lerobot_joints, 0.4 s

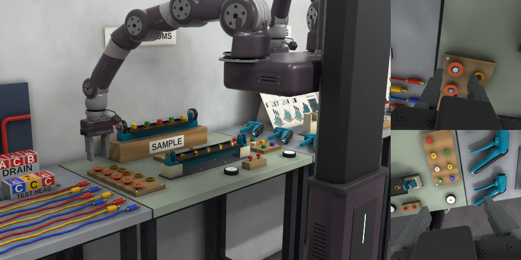R joints 28 25 24 106 0 25 -28, 377 -356 1076, 0 0 -100, 0 -100 0, 94. L joints 16 83 10 49 0 37 -16, 553 331 867, 1 0 -100, 0 -100 0, 45. Torso joints 885. Base. Camera -739 1107 1298, 71 -66 -23, -68 -73 0
{"right_j1.pos": 28.0, "right_j2.pos": 25.1, "right_j3.pos": 23.7, "right_j4.pos": 106.0, "right_j5.pos": 0.0, "right_j6.pos": 25.2, "right_j7.pos": -28.0, "right_grip.pos": 100, "left_j1.pos": 16.1, "left_j2.pos": 83.3, "left_j3.pos": 9.9, "left_j4.pos": 48.7, "left_j5.pos": -0.1, "left_j6.pos": 37.3, "left_j7.pos": -16.1, "left_grip.pos": 48, "t1.pos": 884.9, "forward.pos": 0.0, "left.pos": 0.0, "turn_left.pos": 0.0}

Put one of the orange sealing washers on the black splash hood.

{"right_j1.pos": 28.0, "right_j2.pos": 25.1, "right_j3.pos": 23.7, "right_j4.pos": 106.0, "right_j5.pos": 0.0, "right_j6.pos": 25.2, "right_j7.pos": -28.0, "right_grip.pos": 100, "left_j1.pos": 16.1, "left_j2.pos": 89.8, "left_j3.pos": 7.9, "left_j4.pos": 43.1, "left_j5.pos": -0.1, "left_j6.pos": 38.5, "left_j7.pos": -16.1, "left_grip.pos": 48, "t1.pos": 884.9, "forward.pos": 0.1, "left.pos": -0.1, "turn_left.pos": 0.0}
